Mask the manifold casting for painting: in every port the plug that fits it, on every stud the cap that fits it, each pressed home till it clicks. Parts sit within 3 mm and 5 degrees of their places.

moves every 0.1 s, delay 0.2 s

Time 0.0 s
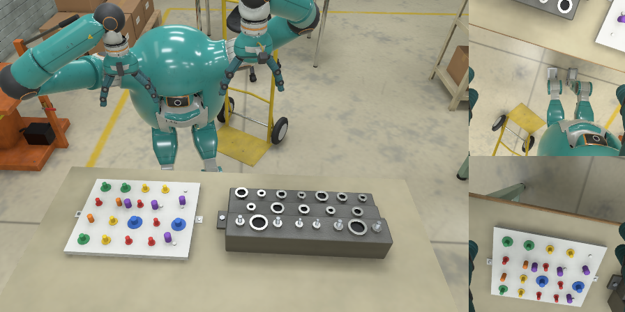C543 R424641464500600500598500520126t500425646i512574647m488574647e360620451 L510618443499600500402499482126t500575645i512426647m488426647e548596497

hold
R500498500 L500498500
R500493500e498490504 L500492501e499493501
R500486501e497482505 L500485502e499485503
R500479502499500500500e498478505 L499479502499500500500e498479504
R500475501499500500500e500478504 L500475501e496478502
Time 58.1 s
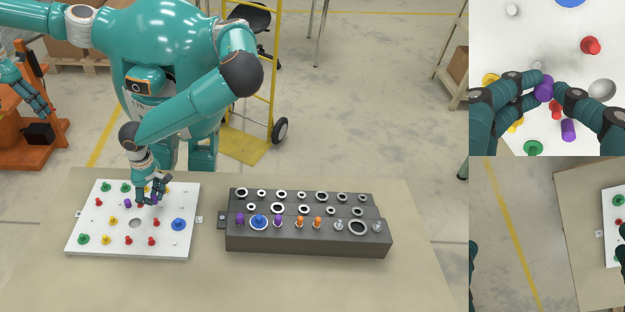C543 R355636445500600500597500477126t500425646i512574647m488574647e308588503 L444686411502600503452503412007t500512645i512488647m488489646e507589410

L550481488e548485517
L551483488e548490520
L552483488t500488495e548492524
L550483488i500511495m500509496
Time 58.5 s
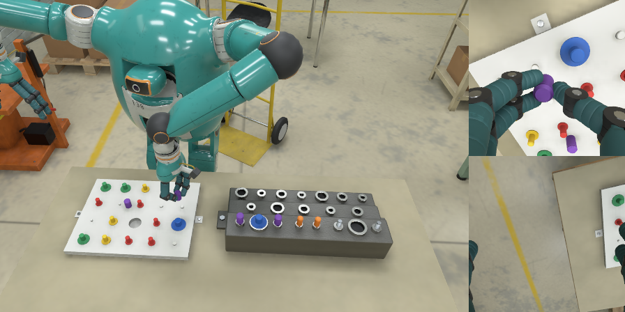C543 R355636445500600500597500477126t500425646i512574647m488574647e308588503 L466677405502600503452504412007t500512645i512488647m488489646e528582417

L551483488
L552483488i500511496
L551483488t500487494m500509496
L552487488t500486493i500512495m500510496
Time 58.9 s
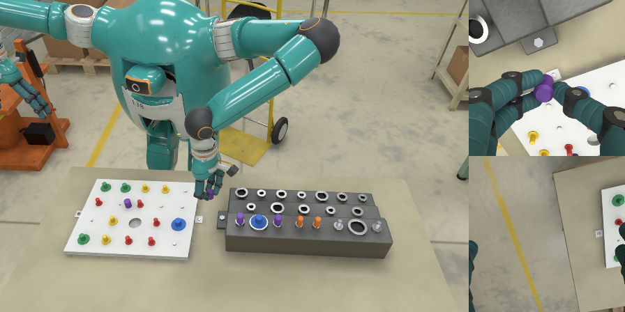C543 R355636445500600500597500477126t500425646i512574647m488574647e308588503 L488670400501600503452504412006t500512645i512489646m488489646e548581430

L552492488500500499500t500485493
L554496487e522504526
L554498487i500513495m500511496e517503522
L553499487
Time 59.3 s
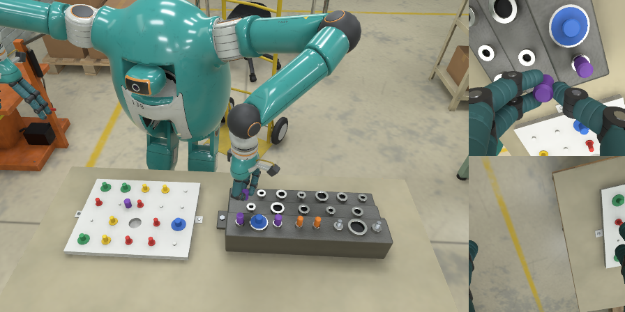C543 R355636445500600500597500477126t500425646i512574647m488574647e308588503 L511666394502600503452504412006t500512645i512489647m488489646e560583442

L553500488
L554499488
L553499488500500499500
L553499488
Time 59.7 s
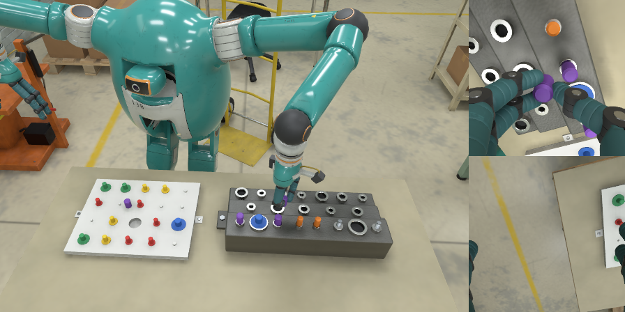C543 R355636445500600500597500477126t500425646i512574647m488574647e308588503 L535665388501600503452503413006t500512645i512489647m488489646e567586450

L551499487
L546499489
L537499492
L520499496
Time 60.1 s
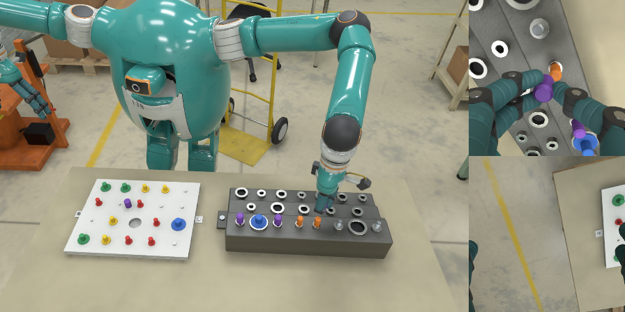C543 R355636445500600500597500477126t500425646i512574647m488574647e308588503 L557665383502600503452504413006t500512645i512489647m488489646e568587452

L506500498
hold
L500500500
L501501500
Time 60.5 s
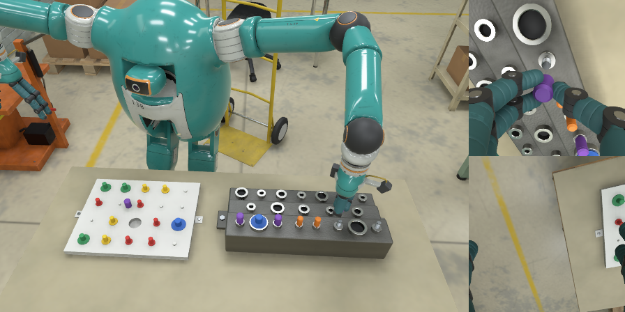C543 R355636445500600500597500477126t500425646i512574647m488574647e308588503 L562665381502600503452504413006t500512645i512489647m488489646e568588452

L504506498501500499500
L506513497
L505514498501500499500e496501493
L502512499e496498495
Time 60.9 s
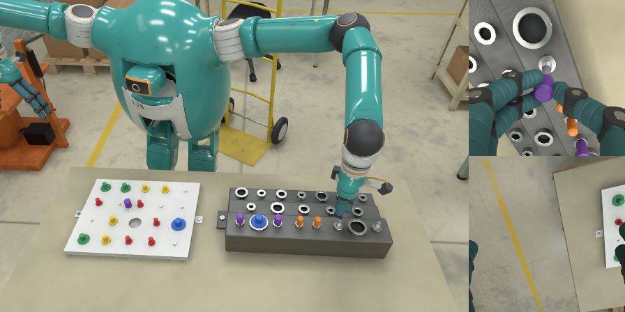C543 R355636445500600500597500477126t500425646i512574647m488574647e308588503 L563668381503600504452505413006t500512645i512489647m488489646e567588450

L500510500e499501497
L499509500i500514494m500512495e499502498
L500511500
L500512499
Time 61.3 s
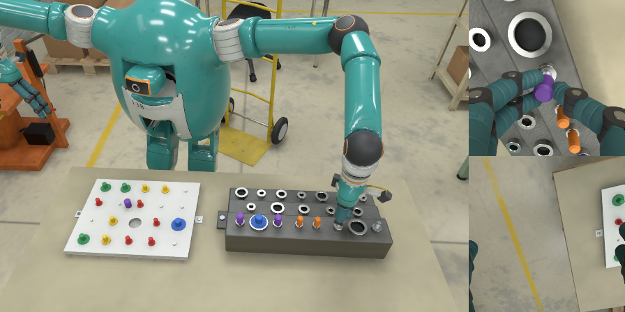C543 R355636445500600500597500477126t500425646i512574647m488574647e308588503 L564672381503600505452506413006t500512645i512489647m488489646e566589448

L500513500
L500512500
L500508500
hold
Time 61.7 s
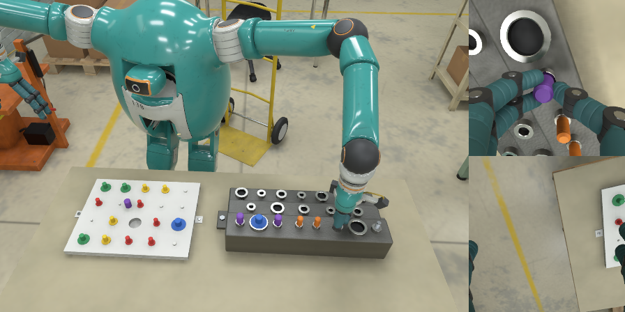C543 R355636445500600499597500477126t500425646i512574647m488574647e308588503 L564677380504600504452506413006t500512644i512489646m488489646e566589446

hold
hold
L500501500
L500498500
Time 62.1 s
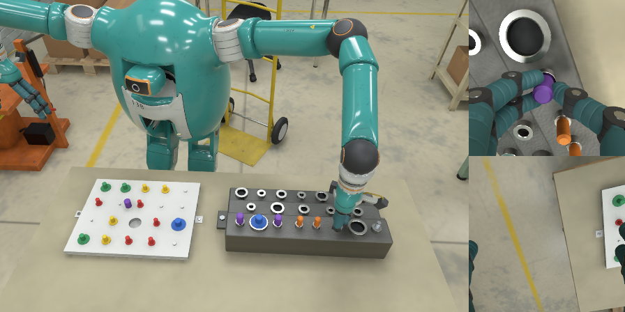C543 R355636445500600500597500477126t500425646i512574647m488574647e308588503 L564677380504600504452506412005t500511644i512489646m488489646e566590446

L500498500
L500498500
hold
hold
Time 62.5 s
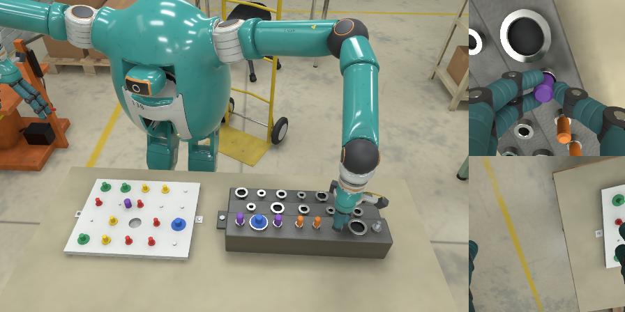C543 R355636445500600500597500477126t500425646i512574647m488574647e308588503 L564677381503600505452506413006t500512645i512489646m488489646e566590447

L500500500t500492497i500507497m500506498
Lt500499500i500501500m500501500
L500499500t500501500i500499500m500499500
L500497500t500503500i500497500m500497500
L500491500t500503499i500496499m500496499
L498484500t500499499i500501499m500501499
L488481502t500504500i500495500m500496500
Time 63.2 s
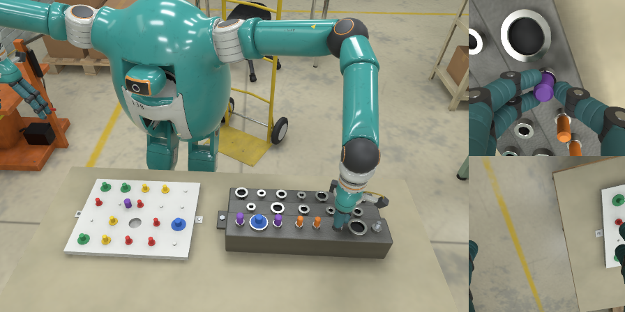C543 R355636445500600500597500477126t500425646i512574647m488574647e308588503 L564676380503600504452506413012t500515645i512486647m488486647e566589447

L475482503
L461489505t500505500
L451497506t500503500m500498500
L447500507e493494492
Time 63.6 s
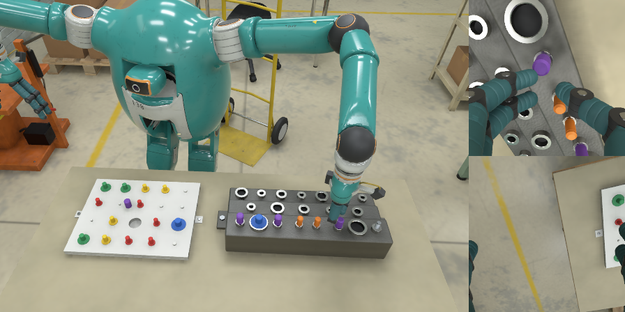C543 R355636445500600500597500477126t500425646i512574647m488574647e308588503 L556668382504600504452505413019t500518645i512482647m488482646e567587449

L445500507500500501500m500499500e490492489
L445500507
L446501507
L446500507
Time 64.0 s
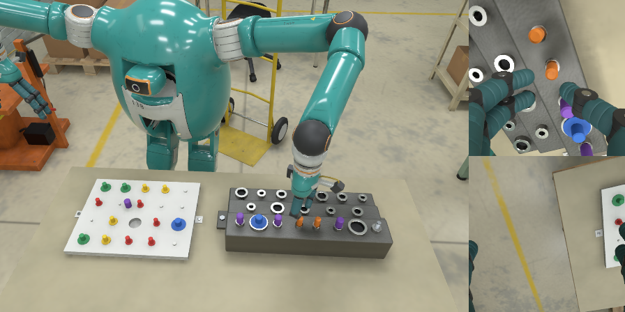C543 R355636445500600500597500477126t500425646i512574647m488574647e308588503 L533667385503600504452505413023t500521645i512481647m488481646e563585444

L446500507499500501500
L446501507e478493478
L446501507e473492476
L448505507e471495475
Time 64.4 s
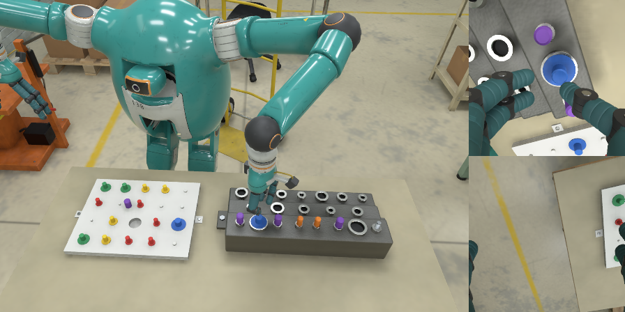C543 R355636445500600500597500477126t500425646i512574647m488574647e308588503 L509668389503600503452504413023t500521645i512480647m488481647e554582435

L448511507e468498474
L450520507e465505472
L451522506e463506474
L453525506e462509476
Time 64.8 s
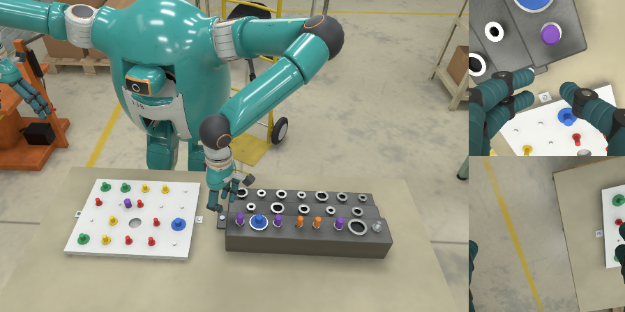C543 R355636445500600500597500477126t500425646i512574647m488574647e308588503 L486671392503600504452505413023t500521645i512480647m488481647e540582424

L454525507500500501500e461511478
L459522506
L468518504499500501500
L482509502
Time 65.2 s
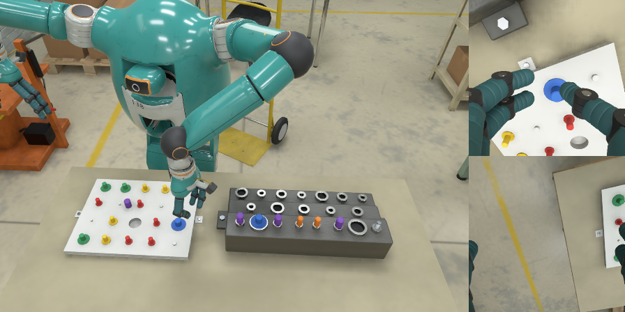C543 R355636445500600500597500477126t500425646i512574647m488574647e308588503 L466682395503600504452505413023t500521645i512480647m488481647e522586414

hold
hold
hold
L499510500
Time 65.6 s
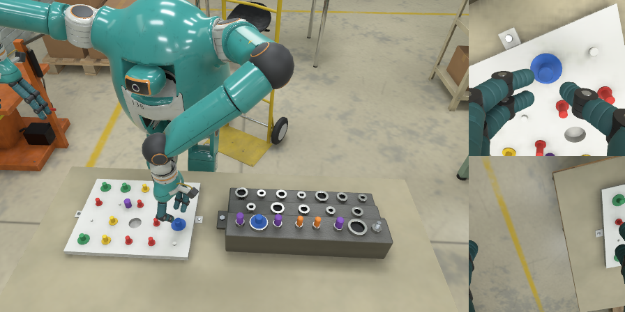C543 R355636445500600500597500477126t500425646i512574647m488574647e308588503 L459685396502600503452504412023t500521645i512480647m488481647e519588412

L499518500
L500520500
L500517500t500497501i500505500m500504500
L500514500t500496501m500505500
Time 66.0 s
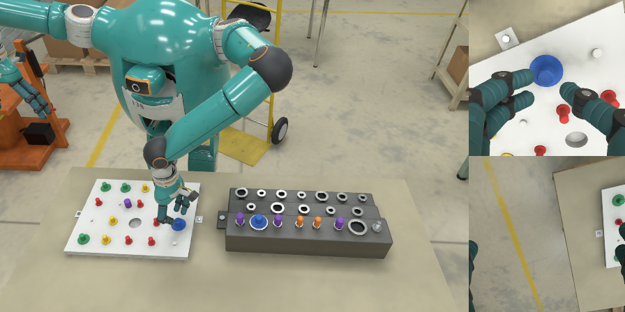C543 R355636445500600500597500477126t500425646i512574647m488574647e308588503 L459690396502600503452504412023t500521645i512480647m488481647e517591411

L500509500t500496500i500505500m500505500
L500504500t500494500i500506500m500505500
L500501500t500494500i500506500m500505500
Lt500497500i500506500m500505500
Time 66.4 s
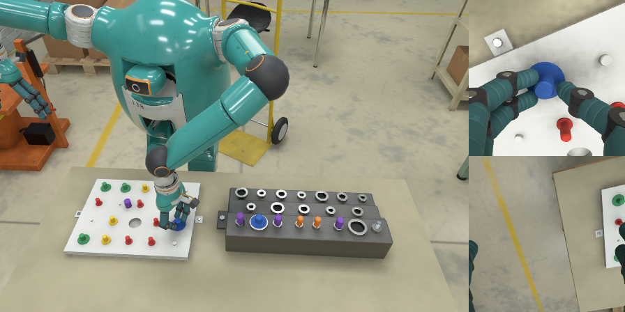C543 R355636445500600500597500477126t500425646i512574647m488574647e308588503 L459696396502600503452504412014t500517646i512485647m488485647e516594410

Lt500496498i500504498m500503499
L500500500t500490495i500508496m500507497
L500497500t500483492i500512494m500511494
L500493500t500483492i500513494m500512494
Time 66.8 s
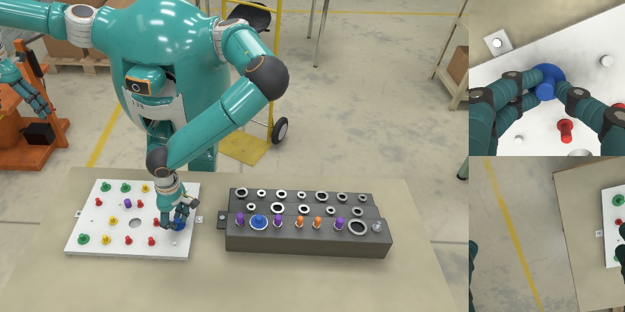C543 R355636445500600500597500477126t500425646i512574647m488574647e308588503 L459696396502600503452504412009t500514646i512488647m488488647e516594410

L500486500t500483492m500513494
L504480500m500513495
L515471498e517480510
L527463496
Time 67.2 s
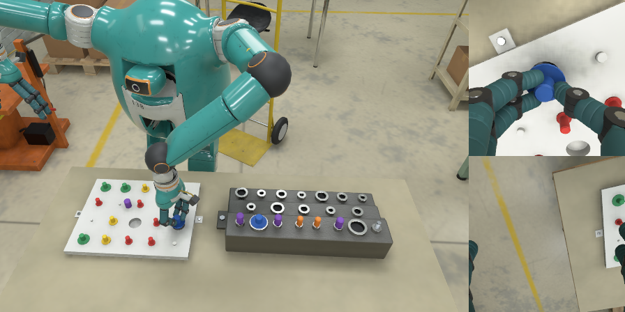C543 R355636445500600500597500477126t500425646i512574647m488574647e308588503 L460690396502600503452504412007t500513645i512489646m488488646e518591412

L536463496
L539467496
L543469495
L544473494
